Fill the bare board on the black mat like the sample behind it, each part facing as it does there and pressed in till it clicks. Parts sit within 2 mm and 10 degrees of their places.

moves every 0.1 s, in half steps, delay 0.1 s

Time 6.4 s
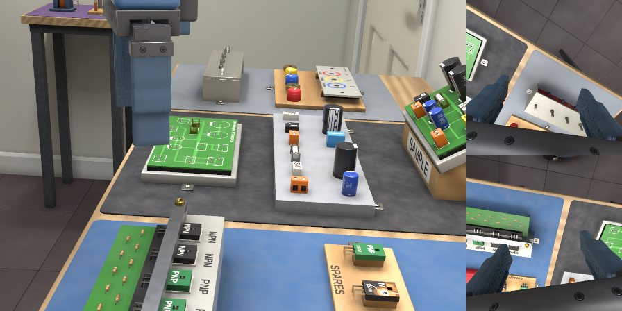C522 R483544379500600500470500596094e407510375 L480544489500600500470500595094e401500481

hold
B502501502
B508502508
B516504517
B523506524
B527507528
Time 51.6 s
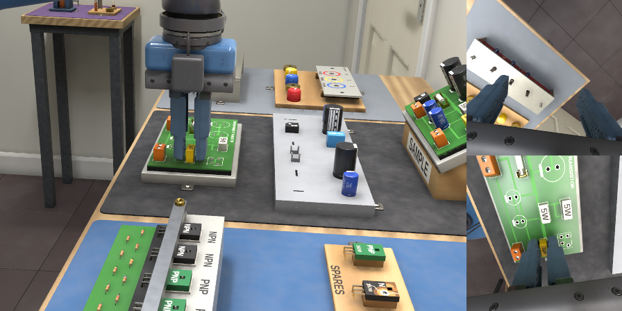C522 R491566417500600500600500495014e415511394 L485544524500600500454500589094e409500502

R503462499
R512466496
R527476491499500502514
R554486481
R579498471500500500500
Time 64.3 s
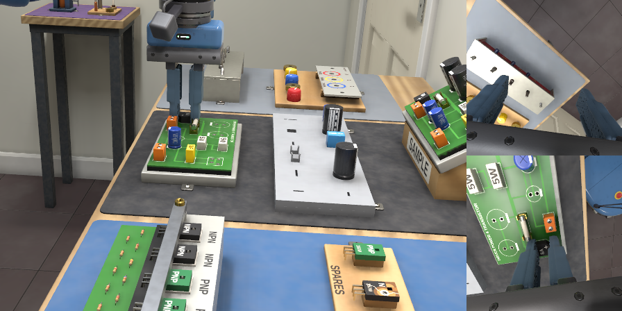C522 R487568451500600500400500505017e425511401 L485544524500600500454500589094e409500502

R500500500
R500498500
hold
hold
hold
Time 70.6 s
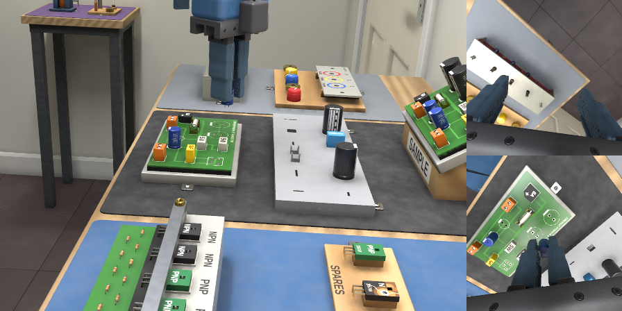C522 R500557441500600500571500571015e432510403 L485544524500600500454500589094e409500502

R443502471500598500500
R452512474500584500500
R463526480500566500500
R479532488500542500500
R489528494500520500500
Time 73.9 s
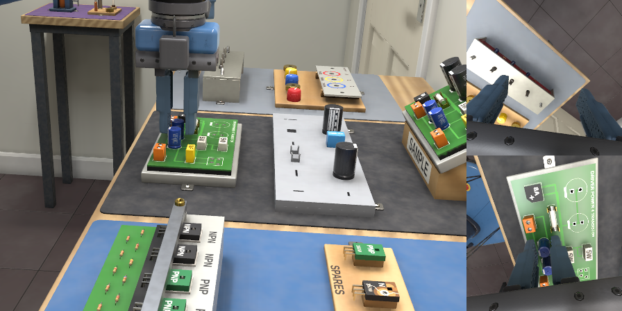C522 R486565434501600500600499495021e417511395 L485544524500600500454500589094e409500502

R498468499
R502470501499498502500
R515482501499488502500
R533494502500472500507
R563502504500444500500
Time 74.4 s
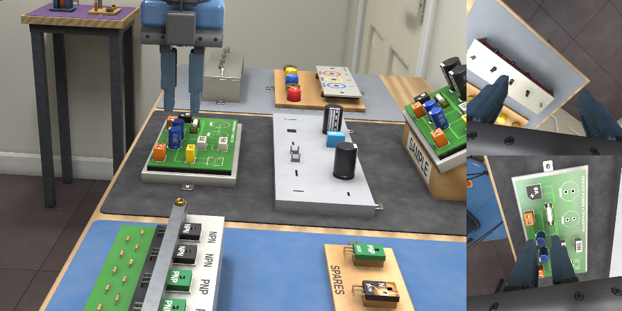C522 R490559434500600500600500506021e420511397 L485544524500600500454500589094e409500502

R592504506500418500500
R611508506500404500500
R617512506500396500500
R619512507500394500500
R614512507501398498500
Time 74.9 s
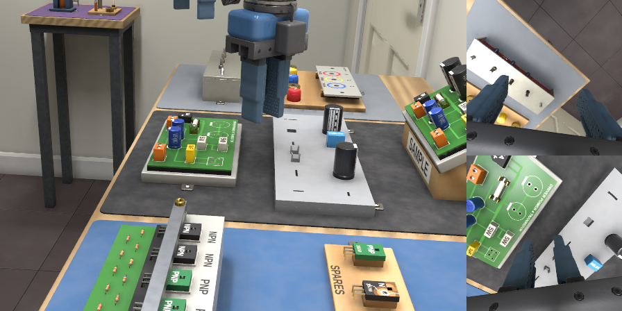C522 R519562436499600500557501582028e446506406 L485544524500600500454500589094e409500502

R596512505501412498500
R573512505501432498500
R544508503501458498500
R521504501501478498500
R506502500
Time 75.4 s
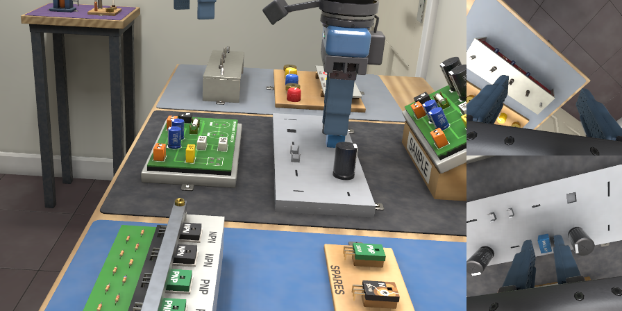C522 R537565437500600500505500600028e462498411 L485544524500600500454500589094e409500502

hold
hold
hold
R500512500
R500524500
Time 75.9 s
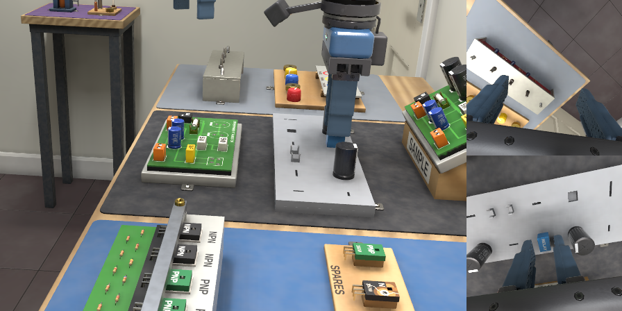C522 R537565437500600500505500600028e462498411 L485544524500600500454500589094e409500502

R500522500
R500514500
R498508499
hold
hold
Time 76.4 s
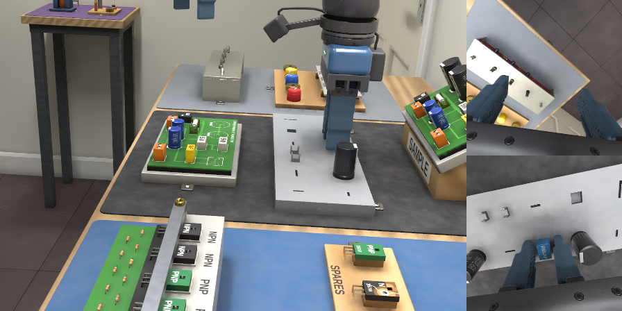C522 R537570437500600500505500600028e463497411 L485544524500600500454500589094e409500502

R500498500498500499472
hold
hold
hold
hold
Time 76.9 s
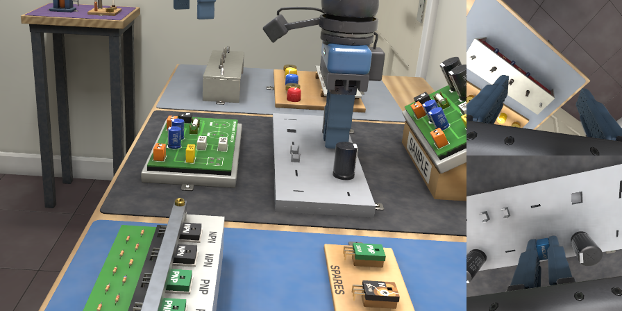C522 R537570437500600500505500600015e463497411 L485544524500600500454500589094e409500502

hold
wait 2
R500486500
R498470499500502500500
R488464493500512500500
R473468486500528500500
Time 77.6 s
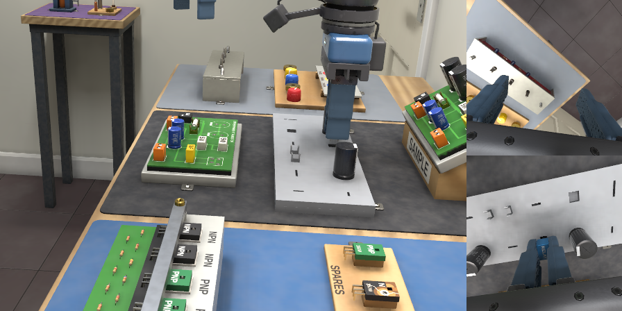C522 R537566437501600500507500600015e462498411 L485544524500600500454500589094e409500502

R450482473502556501500
R431494462501582503500
R416502455499596502500
R411504453500604500500
R409508452500606500500
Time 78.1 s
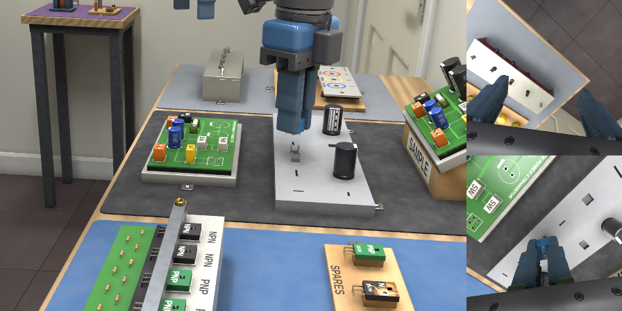C522 R520563428500600500569500573015e446506404 L485544524500600500454500589094e409500502

R413510453499602502500
R427512461499588502500
R445512469500568500500
R466510481500542500500
R484506492499520502500
